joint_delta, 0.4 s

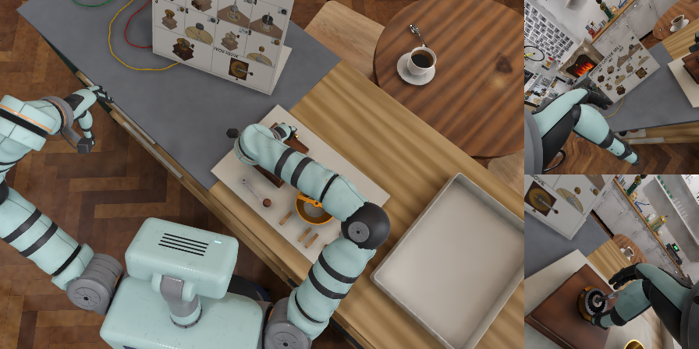R joints 148 54 -107 102 -119 102 -109, 572 -110 131, -2 -2 -100, 86 -52 -1, 56, tips 12 5 104, 18 74 105, 4 74 105. L joints 153 83 -69 95 160 -143 105, 445 247 371, 0 0 -100, -100 0 0, 81, tips 13 10 103, 18 -89 104, 3 -90 105. Torso joints 105. Base. Camera 184 -149 1073, 30 6 -95, 22 -98 0

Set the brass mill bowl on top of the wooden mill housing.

R551656502647501479433499t500500500i500500500m499500500 L499499500500499501499500 B500500500
